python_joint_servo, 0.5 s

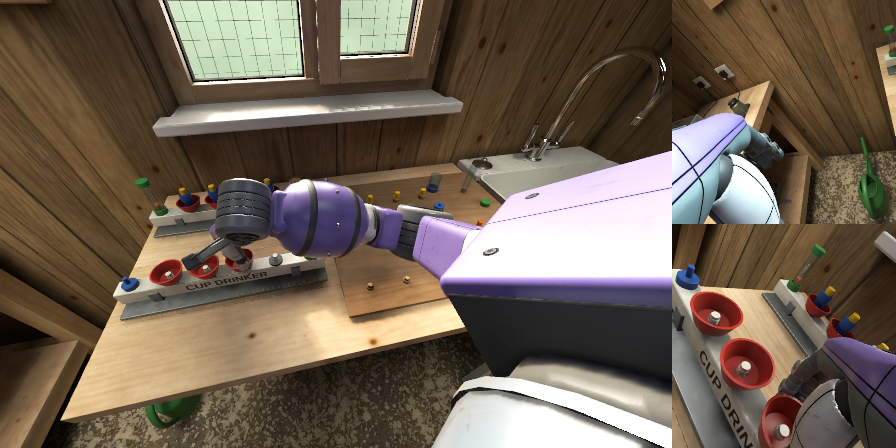R joints 68 37 -49 120 27 -93 55, 507 -122 71, 0 -1 -100, 100 0 0, 41, tips 16 17 125, 24 71 125, 7 74 125, -10 43 56. L joints 128 89 -63 121 91 -92 32, 399 361 341, 0 0 -100, -100 0 0, 96, tips 15 12 123, 21 -106 124, 4 -106 125, -13 -107 122. Torso joints 429. Base. Head -44 44. Camera 146 -57 475, 52 -50 -70, -69 -72 0
right.servo_j([1.191, 0.653, -0.854, 2.086, 0.478, -1.621, 0.964])
right.gripper.move(0.041)
right.move_thumb(0.016, 0.017, 0.125)
right.move_index(0.024, 0.071, 0.125)
right.move_middle(0.007, 0.074, 0.125)
right.move_ring(-0.010, 0.043, 0.056)
left.servo_j([2.228, 1.550, -1.092, 2.111, 1.583, -1.605, 0.561])
left.gripper.move(0.096)
left.move_thumb(0.015, 0.012, 0.123)
left.move_index(0.021, -0.106, 0.124)
left.move_middle(0.004, -0.106, 0.125)
left.move_ring(-0.013, -0.107, 0.122)
torso.move(0.429)
base.move(0.000, 0.000, 0.000)
head.move(-0.765, 0.769)

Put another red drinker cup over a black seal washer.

right.servo_j([1.189, 0.653, -0.855, 2.085, 0.477, -1.619, 0.963])
right.gripper.move(0.047)
right.move_thumb(0.016, 0.013, 0.125)
right.move_index(0.024, 0.075, 0.125)
right.move_middle(0.007, 0.078, 0.125)
